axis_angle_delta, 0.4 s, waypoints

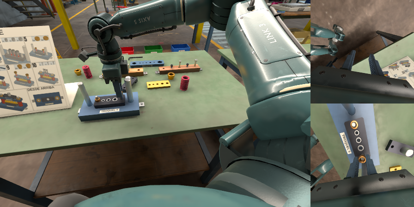R 496 -136 82, 0 -1 -100, 92 -40 0, 21. L 389 360 238, 0 0 -100, 94 34 0, 40. Base. Head -32 43. Camera 100 -44 381, 62 -39 -68, -53 -85 0

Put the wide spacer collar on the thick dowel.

right position: 0.0 0.0 -1.1; gripper: 1.1
left position: 0.0 0.0 0.0
base: 0.0 0.0 0.0
